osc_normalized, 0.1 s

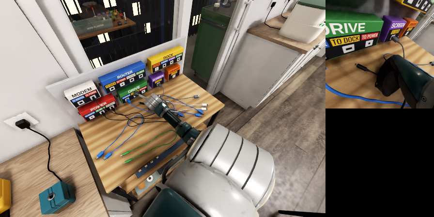R 503 -445 -4, 29 11 -95, 31 -95 -1, 0, tips 18 37 106, 19 52 108, 7 45 62, -10 43 56, -22 42 51. Base. Head -52 52. Camera 99 -63 672, 38 -48 -79, -78 -62 0

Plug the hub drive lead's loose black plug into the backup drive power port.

[-0.031, 0.007, 0.006, 0.004, -0.004, 0.008, 1.00, 0.000, 0.000, 0.000, 0.000, 0.000, 0.000, 0.000, 0.000, 0.000, 0.000, 0.000, 0.000, 0.000, 0.000, 0.000, 0.000, 0.000, 0.000, 0.000, 0.000]
